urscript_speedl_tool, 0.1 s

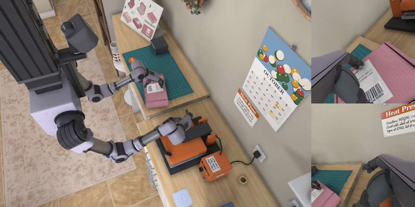R 104 1283 759, -33 61 72, 92 3 39, 96, tips 16 -12 123, 26 104 125, 5 106 125, -11 40 66, -27 38 60. L -52 1401 1070, -6 100 -1, -99 -6 -12, 96, tips 15 13 123, 26 -106 124, 5 -107 125, -11 -40 66, -27 -38 59. Base. Camera 1497, -2 83 55, 100 3 0

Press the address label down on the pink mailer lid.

speedl(in_tool([0.000, 0.000, 0.000, 0.00, 0.00, 0.00]), a=5) # right
rq_move(0) # right
set_thumb([0.000, 0.000, 0.000]) # right
set_index([0.000, 0.000, 0.000]) # right
set_middle([0.000, 0.000, 0.000]) # right
set_ring([0.000, 0.000, 0.000]) # right
set_little([0.000, 0.000, 0.000]) # right
speedl(in_tool([-0.001, 0.041, 0.006, -0.02, -0.02, 0.00]), a=5) # left
rq_move(0) # left
set_thumb([0.000, 0.000, 0.000]) # left
set_index([0.000, 0.000, 0.000]) # left
set_middle([0.000, 0.000, 0.000]) # left
set_ring([0.000, 0.000, 0.000]) # left
set_little([0.000, 0.000, 0.000]) # left
set_base([0.000, 0.000, 0.00])
